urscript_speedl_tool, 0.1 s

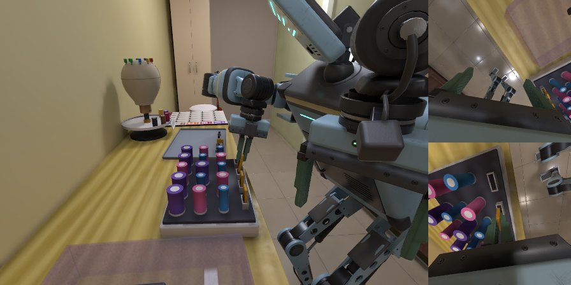R 78 293 601, -20 98 -10, 98 20 -1, 7. L 165 194 217, 0 100 0, -69 0 73, 110. Base. Camera 414, -1 38 93, 100 2 0

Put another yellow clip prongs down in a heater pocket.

speedl(in_tool([0.000, 0.000, 0.012, 0.03, -0.08, 0.02]), a=5) # right
rq_move(255) # right
speedl(in_tool([0.000, 0.000, 0.000, 0.00, 0.00, 0.00]), a=5) # left
rq_move(0) # left
set_base([0.000, 0.000, 0.00])
